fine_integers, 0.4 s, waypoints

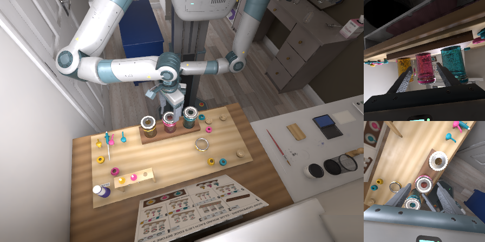R 438 -214 1029, 0 0 -100, -90 -44 0, 88. L 384 -197 924, 91 -27 -31, 28 96 0, 82. Base. Camera 838 -274 1656, -47 15 -87, 20 98 5
43766,-21409,102862,-26670,16557,-12,8845,38367,-19715,92424,2680,18750,-1924,8222,0,0,0

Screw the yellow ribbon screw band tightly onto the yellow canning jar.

43786,-21374,102832,-26674,16556,-3,8845,38351,-19686,92426,2713,18752,-1896,8222,-106,-11,-27
